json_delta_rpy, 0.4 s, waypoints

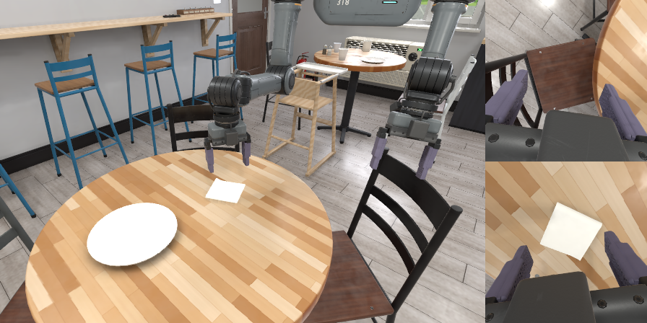R 470 -349 900, 3 2 -100, 53 -85 0, 94. L 519 70 970, 29 -12 -95, -2 -99 11, 94. Base. Camera 1142 -162 1330, -83 -18 -52, -21 98 0

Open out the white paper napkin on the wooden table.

{"right": {"position": {"x": -34.6, "y": -34.4, "z": 12.3}, "rotation": {"roll": -0.8, "pitch": 0.2, "yaw": 28.0}}, "left": {"position": {"x": 0.0, "y": 0.0, "z": -0.1}}, "base": {"forward": 0.0, "left": -0.1, "turn_left": 0.0}}
